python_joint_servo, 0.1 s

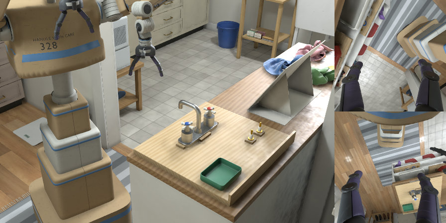R joints 161 -18 -116 68 -77 79 78, 284 2 404, 0 0 -100, 0 100 0, 126, tips 0 -74 146, 0 74 147. L joints 128 55 -121 140 -75 13 -135, 269 328 136, 0 0 -100, -58 -82 0, 126, tips 0 75 146, 0 -74 147. Torso joints 545. Base. Camera 1753 -481 960, -72 45 -52, 53 85 0
right.servo_j([2.808, -0.315, -2.023, 1.183, -1.342, 1.386, 1.366])
right.gripper.move(0.126)
right.move_thumb(0.000, -0.074, 0.146)
right.move_index(0.000, 0.074, 0.147)
left.servo_j([2.228, 0.967, -2.108, 2.442, -1.309, 0.230, -2.348])
left.gripper.move(0.126)
left.move_thumb(0.000, 0.075, 0.146)
left.move_index(0.000, -0.074, 0.147)
torso.move(0.545)
base.move(0.000, 0.000, 0.000)

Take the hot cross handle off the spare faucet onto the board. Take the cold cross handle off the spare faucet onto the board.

right.servo_j([2.787, -0.296, -1.994, 1.201, -1.365, 1.348, 1.380])
right.move_thumb(0.000, -0.072, 0.146)
right.move_index(0.000, 0.072, 0.147)
left.servo_j([2.226, 0.952, -2.102, 2.439, -1.304, 0.235, -2.336])
left.move_thumb(0.000, 0.073, 0.146)
left.move_index(0.000, -0.072, 0.147)
